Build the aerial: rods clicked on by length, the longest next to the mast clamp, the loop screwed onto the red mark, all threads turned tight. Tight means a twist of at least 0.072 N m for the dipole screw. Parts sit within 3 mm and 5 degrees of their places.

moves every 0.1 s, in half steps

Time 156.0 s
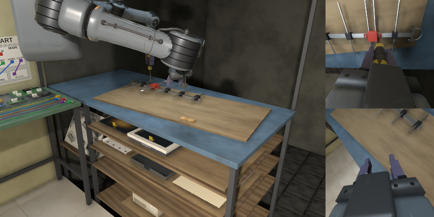C522 R515589554478571567595500531050e513530435 L481594684500600500431500572033e437508626

L503498500500392500500e504500498
L503500500500392500500e502500497
L500500500500392500500e500502500
L502500501500392500500e503500500
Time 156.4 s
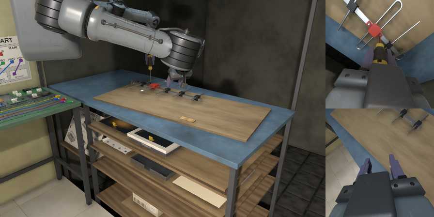C522 R515590554478571567595500531050e513530435 L481594684500600500400500497033e438508626

L502500501500392500500e504502498
L503498500500392500500e504502498
L500500500499392502500e505498496
L500500500499392502500e504496498
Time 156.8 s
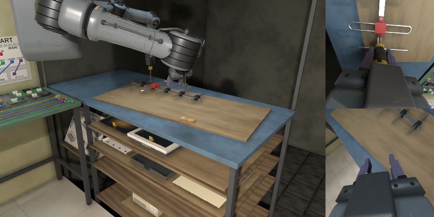C522 R515589554478571567595500531050e513530435 L482594684500600500434500424033e439508625

L502500501500392500500
L499498502502390501500e502504497
L497500500500392500500e496500502
L499500502500392500500e499498502
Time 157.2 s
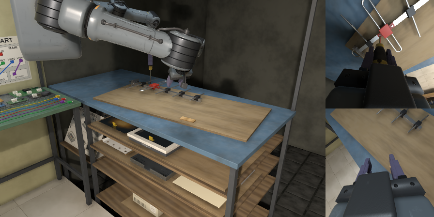C522 R515589554478571567595500531050e513530435 L481594684500600500512500401033e439509625

L499500502500392500500e500500500
L500498500500392500500e499500502
L499500502500390500500e498498503
L499500502500392500500e498498503
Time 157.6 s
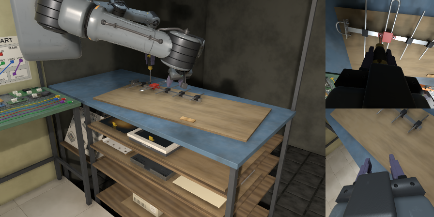C522 R515589554478571567595500531050e513530435 L481595684500600500582500442033e439509625

L500500500500398500500e499500502
L500506500500422500500e501506498
L500514500500450500500
L500510500500476500500
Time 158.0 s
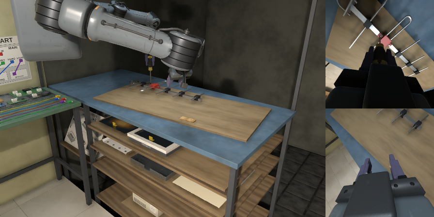C522 R515589554478571567595500531050e513530435 L481596684500600500600500491033e440510624

hold
L500502500500500500500
hold
L500502500500508500500
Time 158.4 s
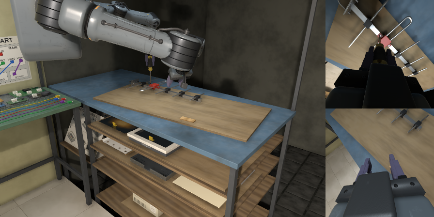C522 R515589554478571567595500531050e513530435 L481596684500600500600500491033e440511624

L500502500500546500500
L500504500500586500500
L500504500500602500500e480474513
L500504500500606500500e485478509
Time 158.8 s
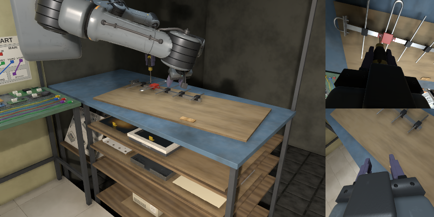C522 R515589554478571567595500531050e513530435 L481596684500600499575500434033e437507626

L500504500500606500500e493488502
L501504498501606498500e494500501
L500504497501606498500e498506503
L501504498500606500500
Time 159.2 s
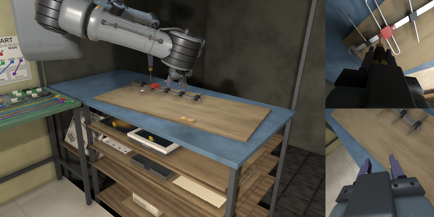C522 R515589554478571567595500531050e513530435 L482596684500600500504500400033e436506627

L501504498500608500500e500498500
L500502497500608500500e500500500
L498502499501606498500e495504504
L498502499500606500500
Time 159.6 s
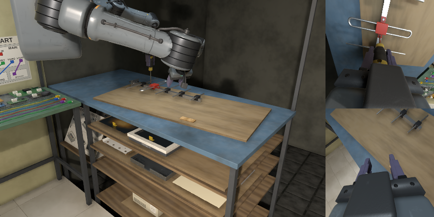C522 R515589554478571567595500531050e513530435 L482596684500600500429500429033e436506627

L498502499500604500500e498500503
L498502499500606500500
L498502499500606500500e497502500
L498502499500606500500
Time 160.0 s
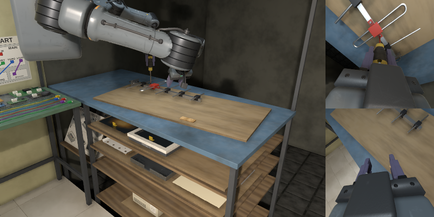C522 R515589554478571567595500531050e513530435 L482596684500600500400500503033e436506627

L498502499500606500500e499502502
L498502499500606500500
L498502499500606500500e499502502
L497502500500606500500
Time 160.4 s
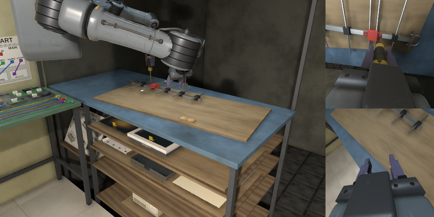C522 R515589554478571567595500531050e513530435 L481596684500600500433500575033e435505628

L497502500500604500500e500504500
L497502500500606500500
L499502502500606500500e501502498
L500502500500596500500e507510498
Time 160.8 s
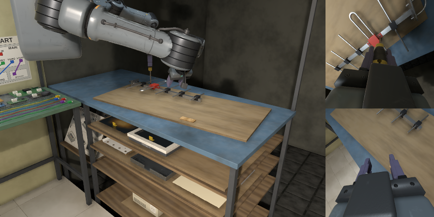C522 R515590554478571567595500531050e513530435 L481596684501600500507500600033e435505628

L500494500500544500500
L500488500500486500500
L500488500499436502500
L501494498499404502500e513510493
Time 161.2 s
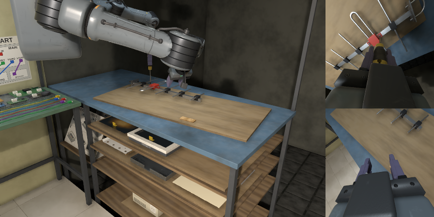C522 R515589554478571567595500531050e513529435 L481595684500600500486500599033e436507627

L502500497500392500500
L500500500502392501500e506510495
L499500502500392500500e504506498
L503500500500392500500e501500498
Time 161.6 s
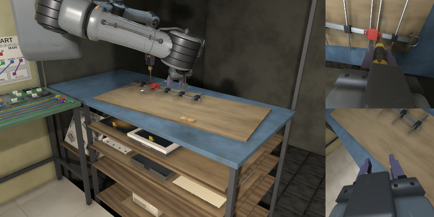C522 R515589554478571567595500531050e513530435 L481595684500600500417500556033e437508626

L500500500499392502500e505498496
L503498500500392500500e503500500
L502498501502392501500e501500498
L499500502500392500500e503504500
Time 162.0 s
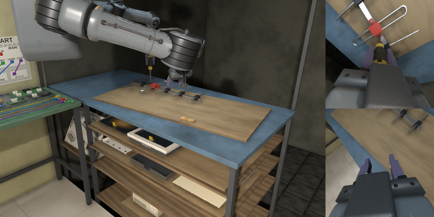C522 R515589554478571567595500531050e513530435 L481595684500600500403500477033e438508626

L502500501500392500500e504500498
L500500500499392502500e506500495
L502498501500392500500e505502496
L499500502500390500500e501504498
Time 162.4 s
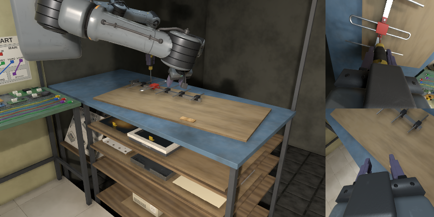C522 R515589554478571567595500531050e513530435 L482595684500600500452500412033e439509625

L499500502500390500500e500502500
L500500500500392500500e499500502
L499498502499392502500e500496500
L499500502499392502500e500496500
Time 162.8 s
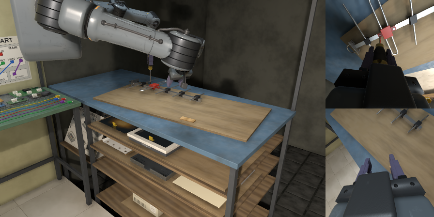C522 R515590554478571567595500531050e513530435 L481595684500600500532500405033e439509625

L500500500500392500500
L498498499500390500500e500502500
L497500500500392500500e495498504
L499500502500398500500e495496504
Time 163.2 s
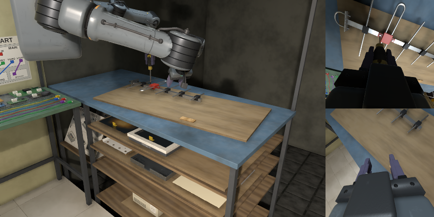C522 R515589554478571567595500531050e513530435 L481595684500600500592500460033e439509625

L500508500500422500500
L500514500500450500500e505512496
L500510500500476500500e505510496
Le501504498
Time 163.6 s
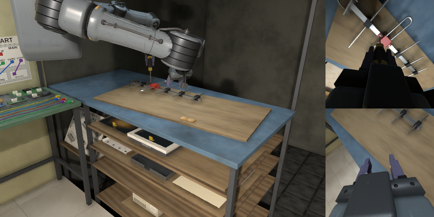C522 R515589554478571567595500531050e513530435 L481596684500600500600499492033e439511624

L500502500
hold
L500504500502508501500
L500504500502544501500
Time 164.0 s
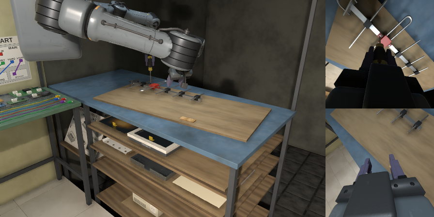C522 R515589554478571567595500531050e513530435 L481596684500600500599500485033e439511625

L500506500500582500500
L499506502500600500500
L500506500500604500500
L500508500502604501500
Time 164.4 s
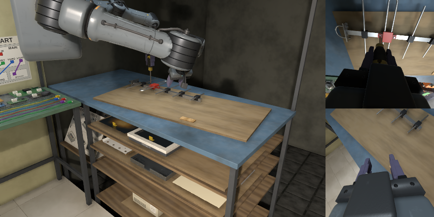C522 R515589554478571567595500531050e513530435 L481596684500600499563499422033e437508626

L500508500503604500500e494494505
L500508500501606498500e494500501
L500508500500600500500e501502498
L501508498502564501500e503502500
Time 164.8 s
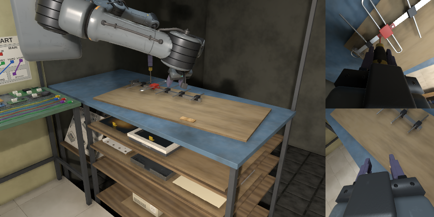C522 R515590554478571567595500531050e513530435 L481596684500600499497499400033e437507626

Le501504498
hold
hold
L498508499501552498500
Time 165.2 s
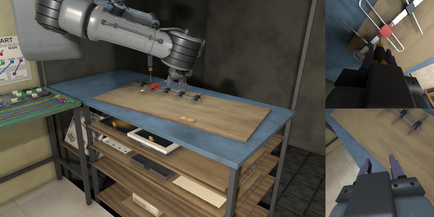C522 R515589554478571567595500531050e513530435 L482596684500600499489499401033e437507626

L498508499501598498500e492500507
L501508498501612498500e500508500
L501508498502606501500e501500498
L501508498502570501500e500498500
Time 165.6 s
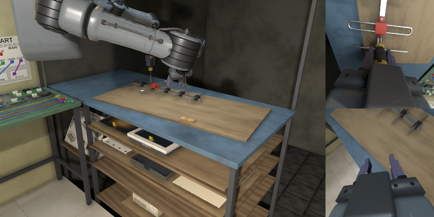C522 R515589554478571567595500531050e513530435 L482596684500600500426499433033e437506626

L498508499501530498500e495504504
Le495504504
hold
L501508498502516501500
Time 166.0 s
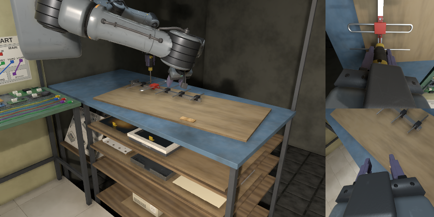C522 R515589554478571567595500531050e513529435 L481596684500600500422500437033e437507626

L501508498502554501500
L501508498500586500500e497498500
L500508497500566500500e497504500
L500508497501530498500
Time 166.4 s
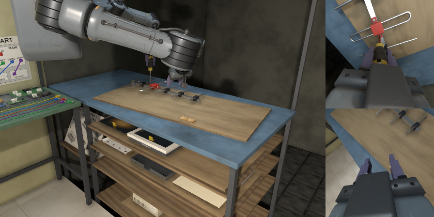C522 R515589554478571567595500531050e513530435 L481596684500600500404500472033e437506626

L500506500501512498500
hold
L501506498500504500500
L501496498500490500500
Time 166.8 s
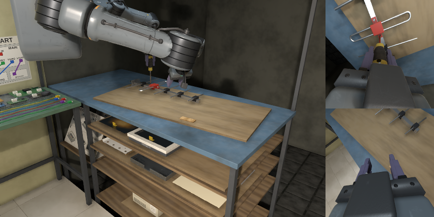C522 R515589554478571567595500531050e513530435 L481596684500600500404500472033e437506627

L501484498501470498500
L504472498500434500500
L508470496500404500500
L517482485500394500500
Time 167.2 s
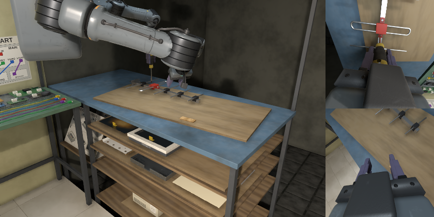C522 R515589554478571567595500531050e513530435 L483592683500600500427500432033e437506626

L516492482499392502500e512500491
L520498480497394500500e512502491
L524498478500396500500e510502493
L523500477500396500500e505502496
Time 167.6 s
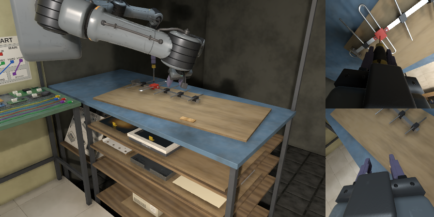C522 R515589554478571567595500531050e513530435 L487591679500600500500500400033e439506625

L524500478500396500500e506498495
L521502479500394500500e504498498
L522502481500392500500e504496495
L515504487500392500500e503494500
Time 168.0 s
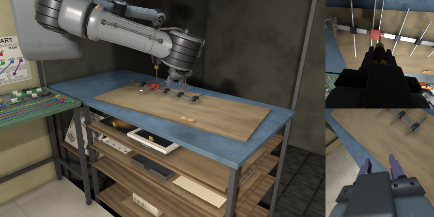C522 R515590554478571567595500531050e513530435 L492591674500600500579500439033e441506624

L510502490500394500500e503496500
L506502495500428500500e504498498
L503502500500472500500
L500500500
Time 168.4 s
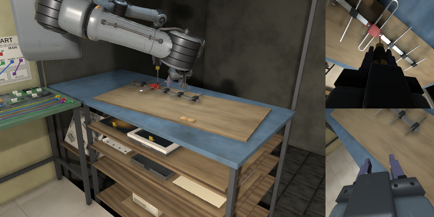C522 R515590554478571567595500531050e513530435 L494592673500600500598500478033e441505624

hold
hold
hold
L498504499
L500510497
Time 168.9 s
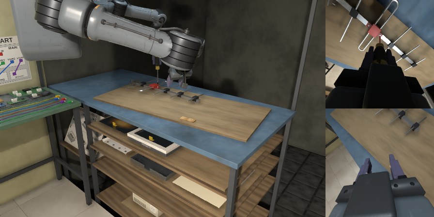C522 R515589554478571567595500531050e513530435 L493592673500600500597500478033e441505624

L499516494
L501518496
L501514498
L500508500
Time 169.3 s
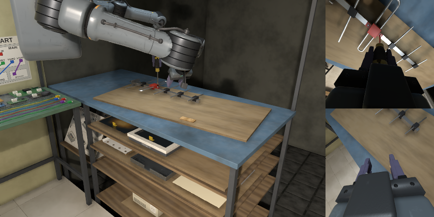C522 R515589554478571567595500531050e513530435 L494595672500600500597500478033e441507624

L499506502
hold
hold
L500506500500544500500
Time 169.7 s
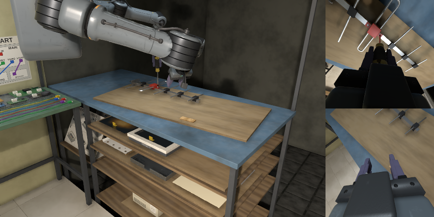C522 R515589554478571567595500531050e513530435 L494595672500600500597500478033e441507624

L500506500500590500500
L498506499503604500500
L498506499501606498500e487480507
L499504502500606500500
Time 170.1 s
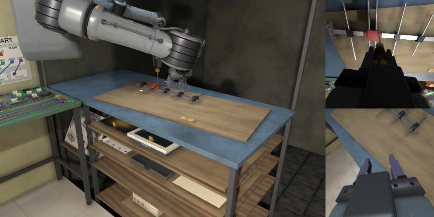C522 R515589554478571567595500531050e513529435 L493596672501600500557499418033e440504625

L500504500502608501500e503500500
L500504500502608501500
L497504500500606500500e500504500
L497504500500606500500
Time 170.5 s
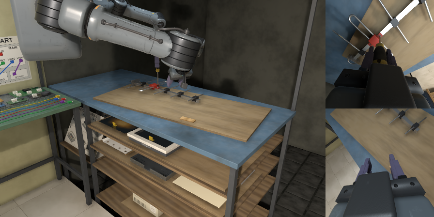C522 R515589554478571567595500531050e513530435 L494596672500600500479500402033e440504624

L498504499500606500500e502502501
L498504499502606501500
L498504499502606501500e501502498
L499504502500606500500
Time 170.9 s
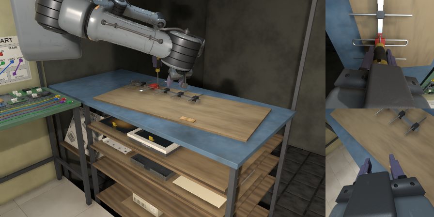C522 R515589554478571567595500531050e513530435 L494596672500600500415500448033e440503624

L499504502500606500500e502506497
L498504499500606500500
L497504500503606500500e495504504
L497504500501606498500
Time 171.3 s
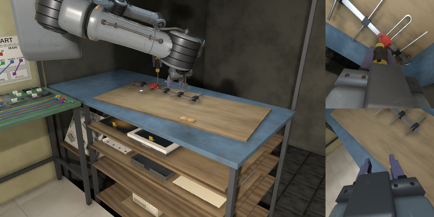C522 R515589554478571567595500531050e513529435 L494596672500600500404500527033e440504624

L499504502500604500500e502500501
L500504500502606501500e503504500
L498504499503606500500
L497504500501606498500e495502504
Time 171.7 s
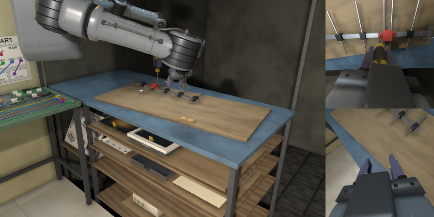C522 R515589554478571567595500531050e513530435 L494596672500600500453500588033e440503625

L499504502500606500500
L499504502500606500500e502500501
L500502500502596501500e500502500
L500496500500544500500
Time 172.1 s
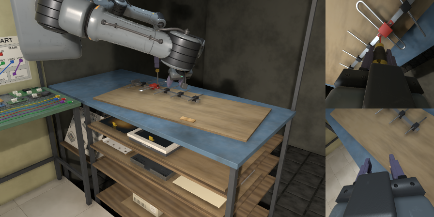C522 R515590554478571567595500531050e513530435 L494596672500600500529500596033e440504624

L499490502500486500500
L499488502500436500500
L500494500502404501500
L500500500502394501500
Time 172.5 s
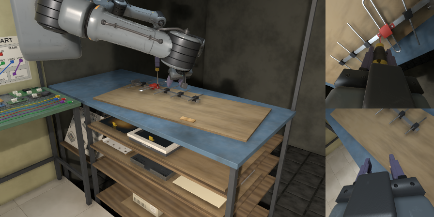C522 R515589554478571567595500531050e513530435 L493594672500600500489500599033e440505624

L501500498500394500500
L500498500500392500500e501506498
L499500502500392500500e499502502
L502498501500392500500e501498498
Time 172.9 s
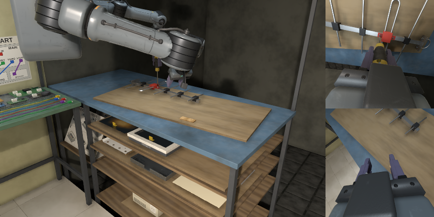C522 R515590554478571567595500531050e513530435 L494594672500600500419500559033e441507624

L500498500500392500500
L500498500502392501500e500500500
L497502500500392500500e499500502
L500500500500392500500e499496502
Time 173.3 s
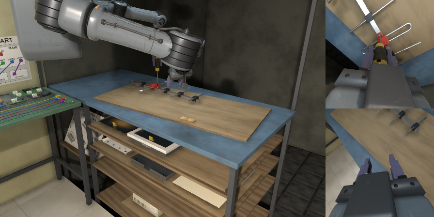C522 R515589554478571567595500531050e513529435 L493594672500600500402500480033e441507624

L499500502499392502500e501496498
L500500500500392500500
L501498498500390500500e499500502
L498500499499390502500
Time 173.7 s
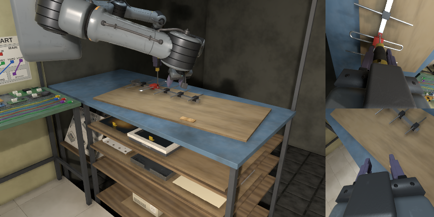C522 R515589554478571567595500531050e513530435 L493594672500600500449500414033e440507624

L500498500500392500500e500500500
L500500500502392501500e497496500
L499500502500392500500e498500503
L501500498500392500500e499500502
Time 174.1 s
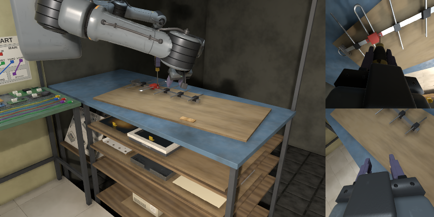C522 R515590554478571567595500531050e513530435 L493594672500600500529500404033e441507624

L500498500500392500500e498496503
L501498498500392500500e499500502
L500500500500396500500e500502500
L500508500500422500500
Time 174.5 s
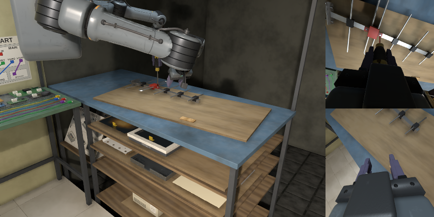C522 R515589554478571567595500531050e513530435 L493594672500600500590500456033e440507624

L500514500500452500500
L500512500500476500500
hold
hold
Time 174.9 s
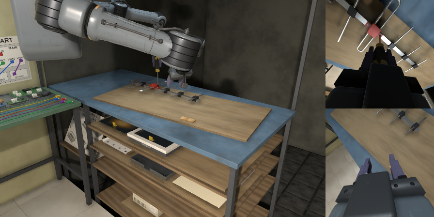C522 R515589554478571567595500531050e513530435 L494596672500600500598500478033e441509623

hold
L498504499500546500500
L498504499500592500500
L498504499500606500500e492482507
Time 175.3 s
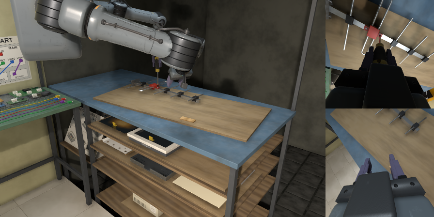C522 R515589554478571567595500531050e513530435 L494596672500600500585500447033e441508624

L498504499500608500500
L498504499500608500500
L498504499500608500500
L498504499500608500500
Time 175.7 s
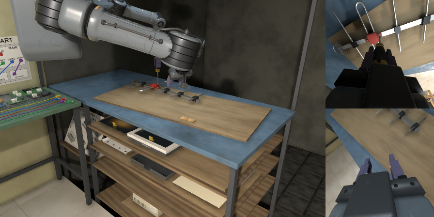C522 R515589554478571567595500531050e513530435 L494596672500600500521500402033e440504625

L498504499500608500500e503502500
L498504499502608501500
L498504499500608500500e503504500
L497504500500608500500
